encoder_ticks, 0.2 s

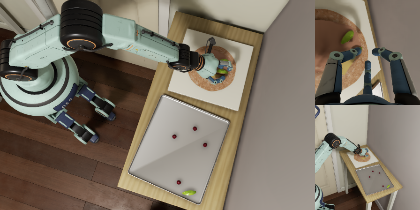R joints -36 36 95 3 -8 51, 556 442 70, 59 49 -64, 80 -47 37, 33, tips 0 -25 147, 18 10 146, -23 14 147. Torso joints 253. Base. Camera 567 -29 1036, -15 20 -97, 82 58 0
1634,2457,3129,2085,1956,2629,33,0,-25,147,18,10,146,-23,14,147,253,0,0,2048

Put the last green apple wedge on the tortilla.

1686,2422,3167,1816,1945,2869,38,0,-27,147,22,13,147,-24,14,147,253,0,0,2048
